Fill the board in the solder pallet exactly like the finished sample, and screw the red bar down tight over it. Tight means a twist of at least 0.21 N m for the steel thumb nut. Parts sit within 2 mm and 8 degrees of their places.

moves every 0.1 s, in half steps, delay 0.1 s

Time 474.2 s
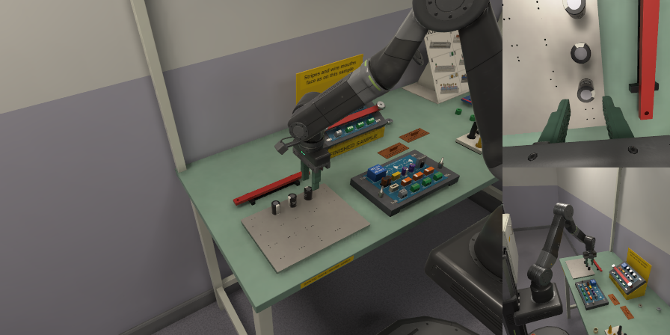C538 R530664438501600500454500589039e575535399

R503498499
hold
hold
hold
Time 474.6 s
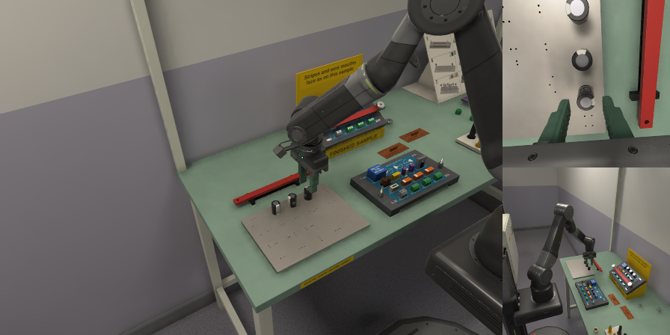C538 R529665438500600500453500588039e575536399

R504498501
hold
R504498501
hold
hold
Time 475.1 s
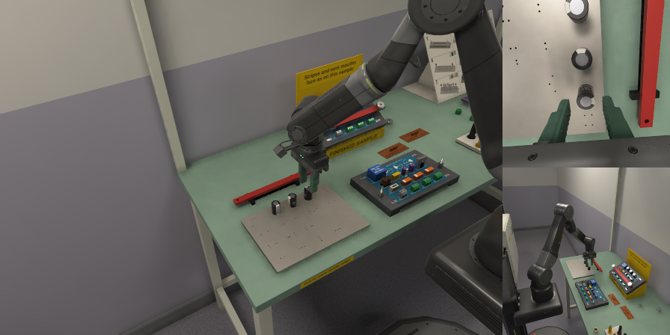C538 R529665438500600500453500588039e575536399

hold
R503514499
R503528499
R503530499
R503522499
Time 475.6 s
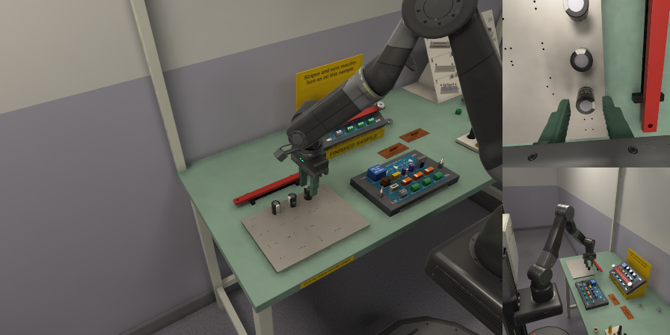C538 R529669438500600500453500588039e573537400

R503512499
hold
hold
R503498499500500500461
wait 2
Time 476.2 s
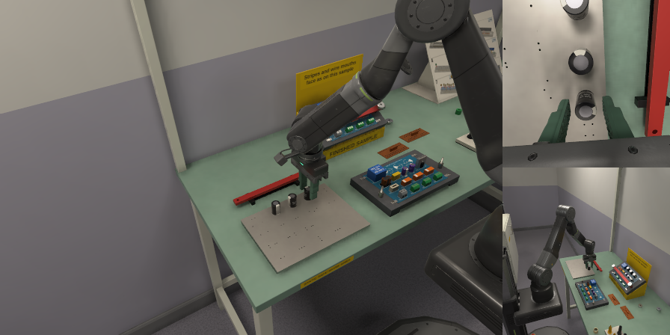C538 R530672438500600500453500588039e571539401

hold
hold
hold
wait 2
R501488498
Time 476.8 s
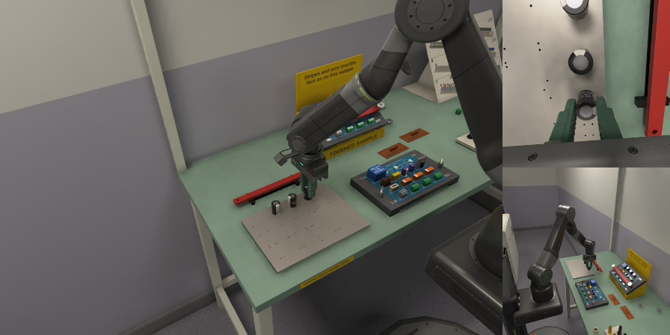C538 R529672438500600500453500588023e571539401

R506474499500502500500
R524454507500508500500
R548442518500518500500
R573448528500534500500
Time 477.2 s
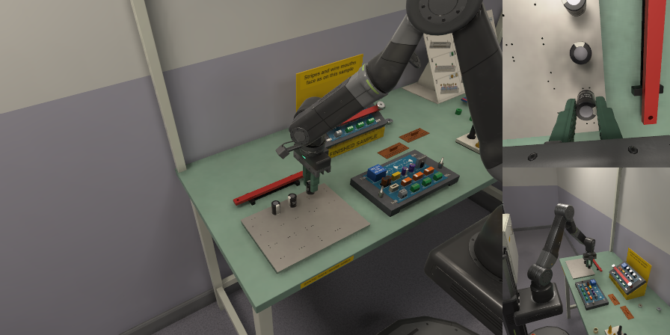C538 R533665439500600500457500590023e575536400

R588464534500548500500
R596478536500556500500
R600484539500558500500
R600490539500556500500
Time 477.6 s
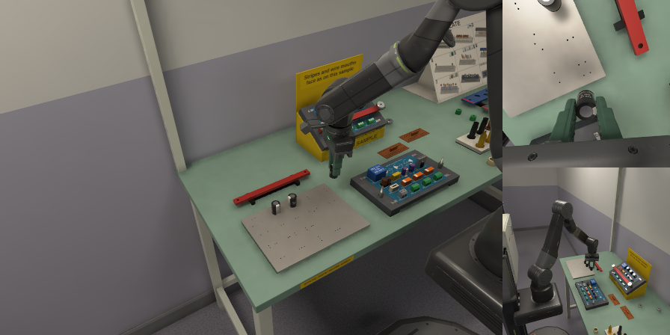C538 R551658446500600500492500600023e588529401

R600494539501556498500
R600496539501556498500
R601498537501556498500
R600498539500556500500
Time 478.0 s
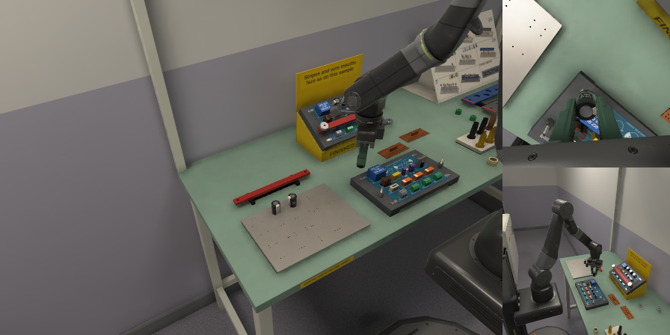C538 R573657454500600500533500594023e599525404

R598498537500556500500
R598502537501556498500
R600504539501556498500
R597510539499554497500
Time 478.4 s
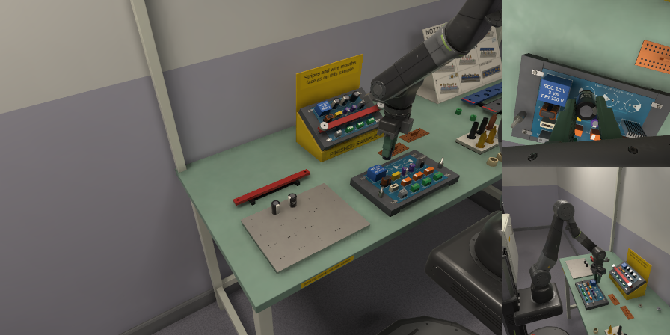C538 R594657462499600500569500572023e608524408

R592520536499548497500
R569534527501532498500
R542542516501516498500
R518530505
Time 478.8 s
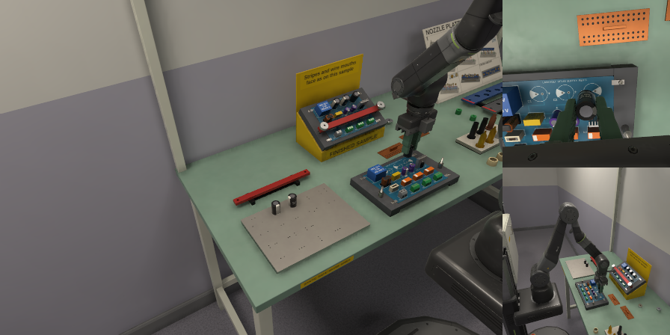C538 R611663469500600500587500548023e614526417

hold
R499500497502500501500
R498498499
hold
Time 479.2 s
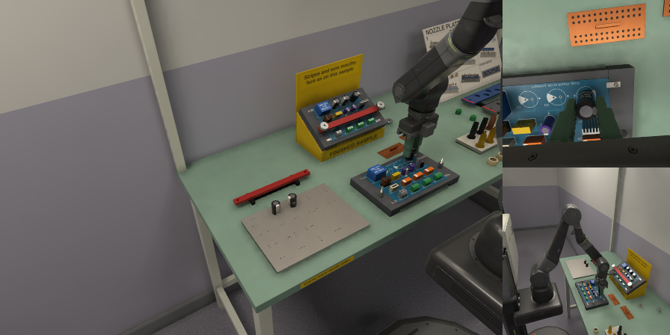C538 R612666469500600500588500547023e614528421

hold
hold
R499500497
R498500496
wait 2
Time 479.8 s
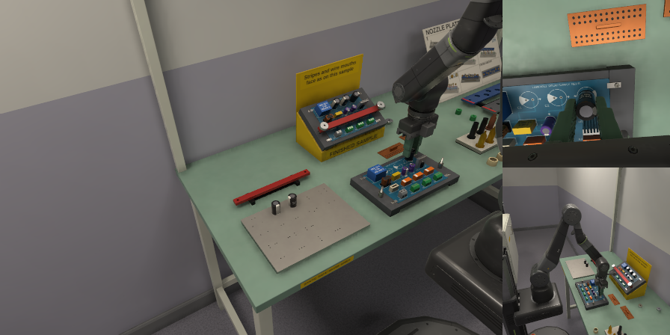C538 R612666469500600500588500547023e614528421

hold
R501502498
R501506498
R501508498
R501506498
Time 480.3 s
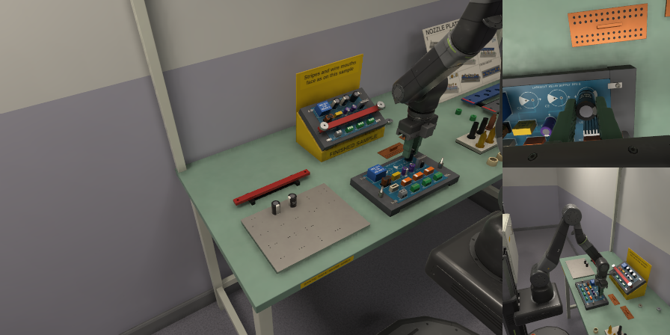C538 R612667469500600500588500547023e613529421

hold
R501500498
hold
hold
R499502497
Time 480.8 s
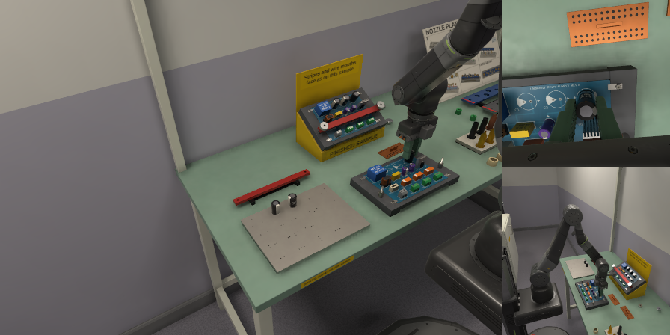C538 R612668469500600500588500547023e613529422

R499506497500500500510
R501504498500500500505
hold
hold
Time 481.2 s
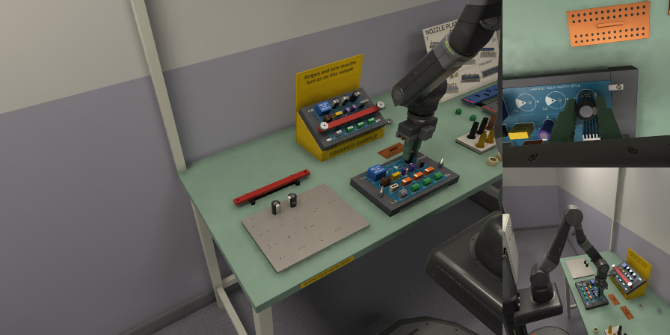C538 R612668469500600500588500547031e613530423

R499500497
hold
hold
hold
R501480498
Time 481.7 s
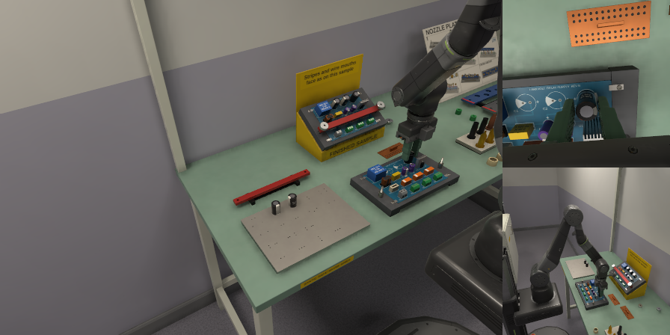C538 R612669469500600500588500547028e613530423

R498456499
R495432497
R487420491500500500511
R462432481
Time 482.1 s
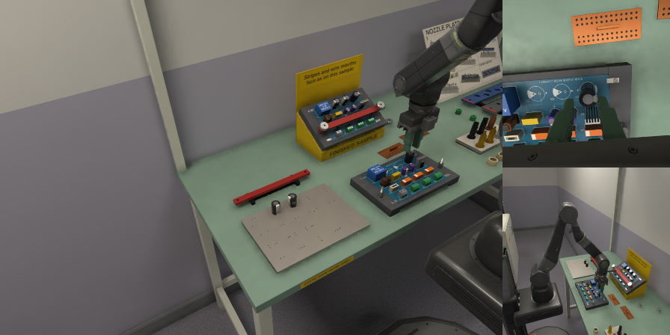C538 R611658469500600500588500547028e615526416

R433454471
R411478464
R406494460
R404500459
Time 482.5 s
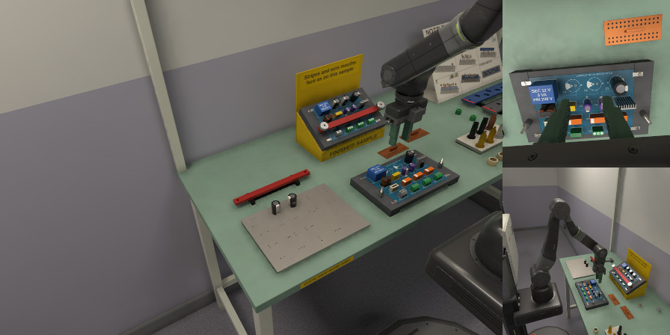C538 R596650463500600500588500547039e614522404

R403500458
R404500456
R404500456
R403500458
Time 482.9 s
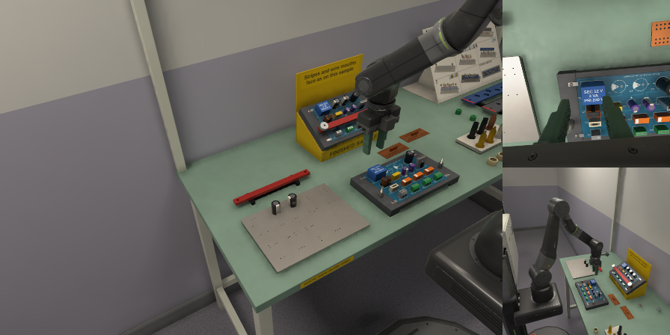C538 R575650454501600500588499547039e606522400

R402502460
R403502461
R404504459
R404506459
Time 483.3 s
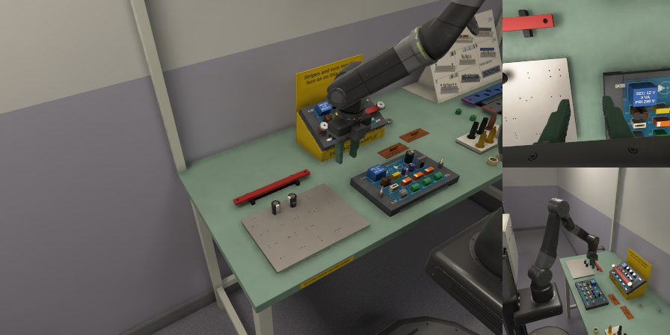C538 R554650446501600500588499547039e597524398

R404510459
R407514459
R407520459
R410532461
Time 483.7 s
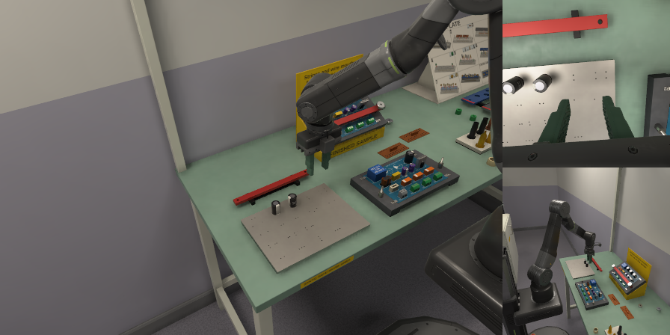C538 R533653438501600500588499547039e586529395

R420544465
R445552477
R470552487
R492534494
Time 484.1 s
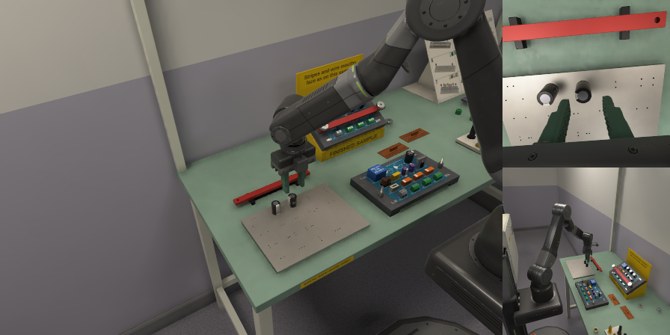C538 R518662432501600500588499547039e572537395

hold
R503498499
hold
hold
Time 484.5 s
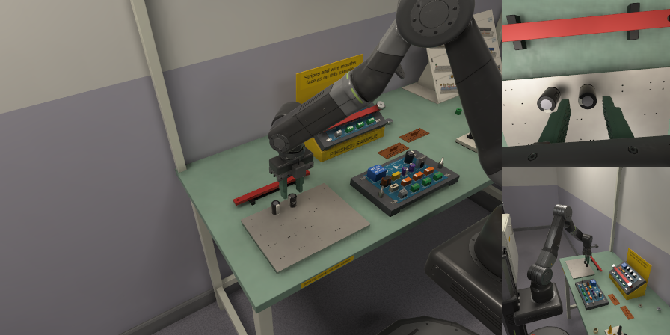C538 R517665431500600500588500547039e569539395

hold
R504498501
hold
R504498501
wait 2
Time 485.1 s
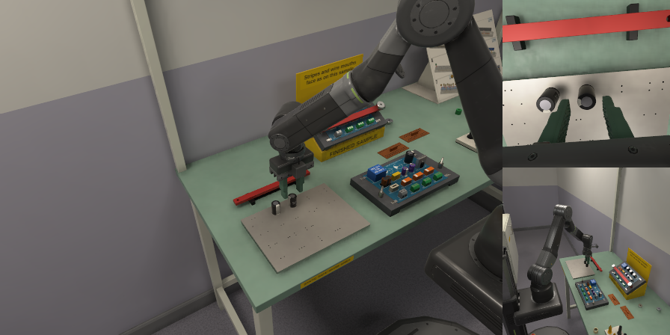C538 R517665432500600500588500547039e569539395

hold
R504514498
R504530498
R503530499500498500500
R503520499
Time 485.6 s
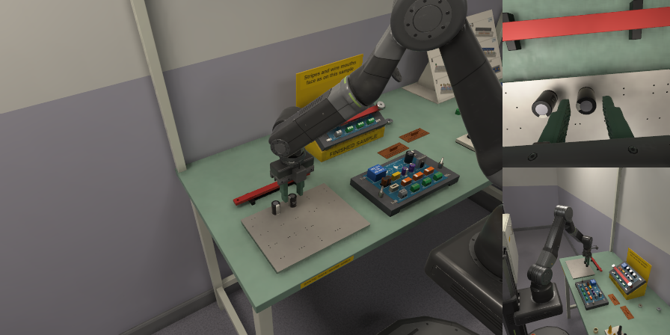C538 R517670431500600500588500548039e567540396

R503510499
hold
hold
R503498499500500500461
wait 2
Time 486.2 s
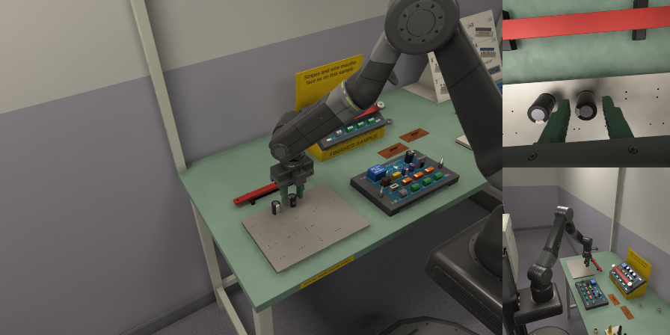C538 R517672431500600500588500548039e566542396

hold
hold
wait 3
R501488498
R506474502
